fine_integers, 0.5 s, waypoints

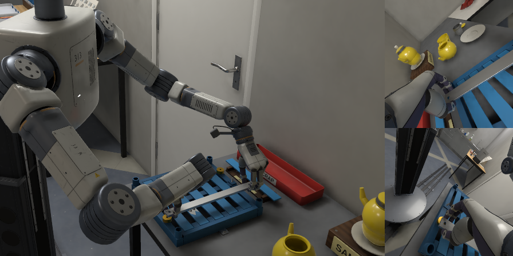R 372 -8 842, 0 0 -100, -66 75 0, 21, tips 15 28 124, 24 64 126, 6 64 126, -10 42 56, -22 41 51. L 585 177 843, 0 0 -100, -67 75 -1, 21, tips 15 -29 124, 24 -65 125, 7 -65 124, -10 -42 56, -22 -42 51. Base. Camera 569 -1024 1663, -13 88 -47, 98 17 5
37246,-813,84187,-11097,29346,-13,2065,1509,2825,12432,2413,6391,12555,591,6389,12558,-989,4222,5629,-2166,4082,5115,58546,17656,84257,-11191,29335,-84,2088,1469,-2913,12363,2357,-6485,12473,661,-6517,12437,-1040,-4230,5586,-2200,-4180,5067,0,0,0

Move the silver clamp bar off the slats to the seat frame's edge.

41152,-5228,82917,-11099,29337,-54,585,1711,4946,11772,2262,5364,12254,545,5314,12138,-1019,4166,5634,-2127,4084,5107,62431,13273,82973,-11216,29308,-71,632,1664,-4716,11799,2227,-5521,12185,611,-5669,12138,-1069,-4255,5557,-2162,-4179,5059,-6,7,-1
